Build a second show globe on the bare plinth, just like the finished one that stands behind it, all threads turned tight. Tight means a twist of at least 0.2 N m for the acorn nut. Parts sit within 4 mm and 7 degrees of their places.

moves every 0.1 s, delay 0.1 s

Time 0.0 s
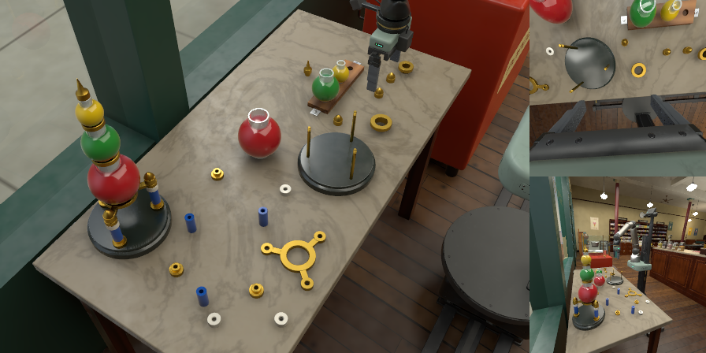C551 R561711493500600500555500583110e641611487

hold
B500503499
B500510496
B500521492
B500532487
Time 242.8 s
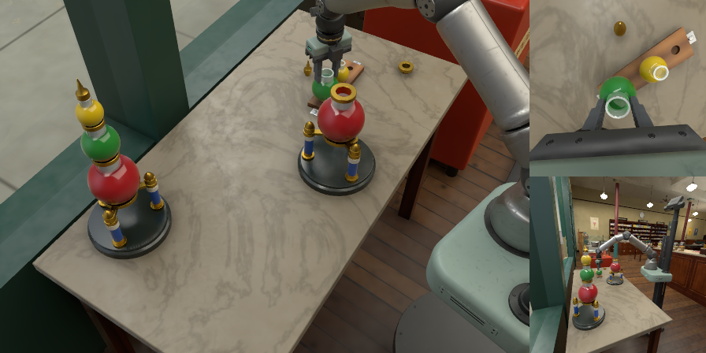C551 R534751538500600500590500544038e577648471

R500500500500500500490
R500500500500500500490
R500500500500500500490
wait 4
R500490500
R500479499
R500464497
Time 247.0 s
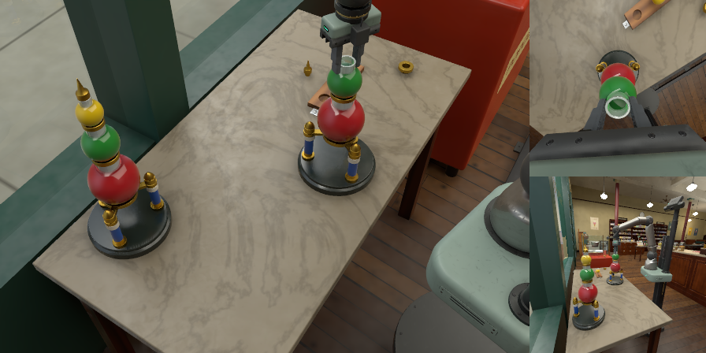C551 R537694478500600500590500544038e605609424

hold
R501501500500500500513
hold
hold
hold
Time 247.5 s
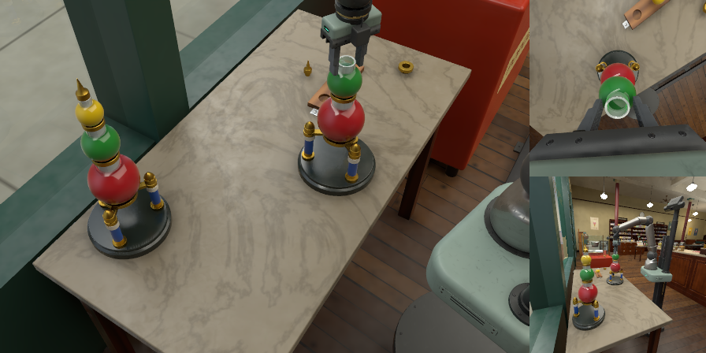C551 R537694478500600500590500544051e605609424

R500495500
R500486500
R501479502
R505478507
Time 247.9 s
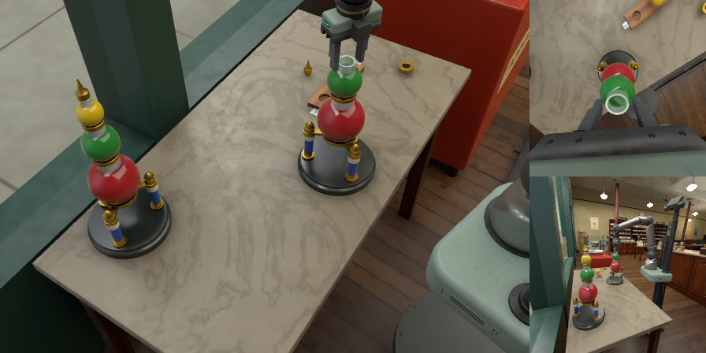C551 R537690478500600500590500544051e605609424

R512484518500500500511
R520493531
R525501539
R527508542
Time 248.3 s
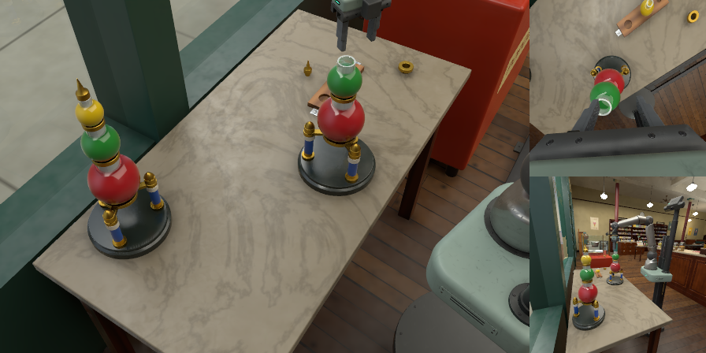C551 R544685488499600500590500544062e607609425

R527513542
R527516542
R527518541
R527520540
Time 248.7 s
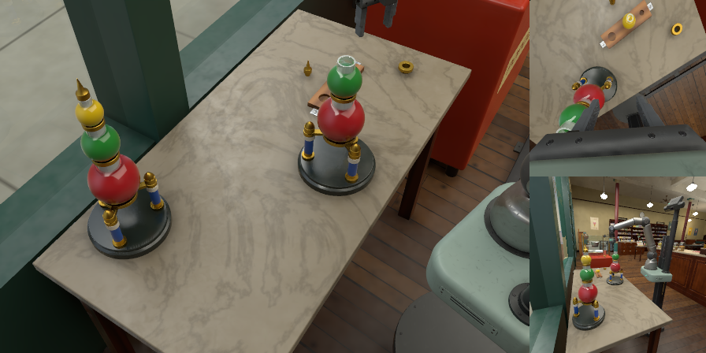C551 R556691507500600500590500544062e605611432

R526521540
R526523539
R525525539
R525526538
